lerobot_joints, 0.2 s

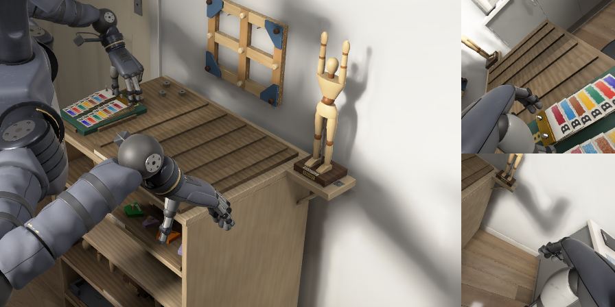R joints 108 108 -83 137 -83 74 -169, 341 -360 257, 0 0 -100, 94 34 0, 96, tips 15 -12 123, 21 106 124, 4 106 125, -13 107 122, -28 104 102. L joints 78 106 -99 95 132 -62 -90, 315 527 70, 1 -1 -100, -50 87 -1, 61, tips 15 -7 124, 24 -83 125, 7 -83 126, -10 -42 58, -22 -41 52. Torso joints 643. Base. Camera 126 -1453 1109, 21 82 -53, 97 -23 4
{"right_j1.pos": 107.8, "right_j2.pos": 107.8, "right_j3.pos": -83.0, "right_j4.pos": 137.4, "right_j5.pos": -83.0, "right_j6.pos": 73.7, "right_j7.pos": -168.5, "right_grip.pos": 100, "right_thumb_x.pos": 15.0, "right_thumb_y.pos": -12.0, "right_thumb_z.pos": 123.1, "right_index_x.pos": 21.1, "right_index_y.pos": 105.6, "right_index_z.pos": 124.2, "right_middle_x.pos": 3.9, "right_middle_y.pos": 106.3, "right_middle_z.pos": 125.3, "right_ring_x.pos": -12.5, "right_ring_y.pos": 106.7, "right_ring_z.pos": 121.6, "right_little_x.pos": -28.2, "right_little_y.pos": 104.4, "right_little_z.pos": 102.2, "left_j1.pos": 77.9, "left_j2.pos": 106.5, "left_j3.pos": -99.5, "left_j4.pos": 95.1, "left_j5.pos": 132.5, "left_j6.pos": -62.4, "left_j7.pos": -89.6, "left_grip.pos": 63, "left_thumb_x.pos": 15.1, "left_thumb_y.pos": -7.4, "left_thumb_z.pos": 124.4, "left_index_x.pos": 23.6, "left_index_y.pos": -82.7, "left_index_z.pos": 125.3, "left_middle_x.pos": 6.6, "left_middle_y.pos": -83.4, "left_middle_z.pos": 125.5, "left_ring_x.pos": -10.0, "left_ring_y.pos": -41.9, "left_ring_z.pos": 57.6, "left_little_x.pos": -22.1, "left_little_y.pos": -40.9, "left_little_z.pos": 51.8, "t1.pos": 643.2, "forward.pos": 0.0, "left.pos": 0.0, "turn_left.pos": 0.0}

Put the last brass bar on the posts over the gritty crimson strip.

{"right_j1.pos": 107.8, "right_j2.pos": 107.8, "right_j3.pos": -83.0, "right_j4.pos": 137.4, "right_j5.pos": -83.0, "right_j6.pos": 73.7, "right_j7.pos": -168.5, "right_grip.pos": 100, "right_thumb_x.pos": 14.9, "right_thumb_y.pos": -12.0, "right_thumb_z.pos": 123.1, "right_index_x.pos": 21.1, "right_index_y.pos": 105.6, "right_index_z.pos": 124.3, "right_middle_x.pos": 3.9, "right_middle_y.pos": 106.3, "right_middle_z.pos": 125.3, "right_ring_x.pos": -12.6, "right_ring_y.pos": 106.7, "right_ring_z.pos": 121.6, "right_little_x.pos": -28.2, "right_little_y.pos": 104.3, "right_little_z.pos": 102.2, "left_j1.pos": 78.3, "left_j2.pos": 106.9, "left_j3.pos": -96.6, "left_j4.pos": 94.4, "left_j5.pos": 131.9, "left_j6.pos": -65.8, "left_j7.pos": -88.4, "left_grip.pos": 62, "left_thumb_x.pos": 15.2, "left_thumb_y.pos": -8.8, "left_thumb_z.pos": 124.4, "left_index_x.pos": 23.6, "left_index_y.pos": -83.4, "left_index_z.pos": 125.3, "left_middle_x.pos": 6.5, "left_middle_y.pos": -83.6, "left_middle_z.pos": 125.5, "left_ring_x.pos": -10.0, "left_ring_y.pos": -40.9, "left_ring_z.pos": 63.6, "left_little_x.pos": -22.1, "left_little_y.pos": -39.9, "left_little_z.pos": 55.8, "t1.pos": 643.2, "forward.pos": 0.0, "left.pos": 0.0, "turn_left.pos": 0.0}
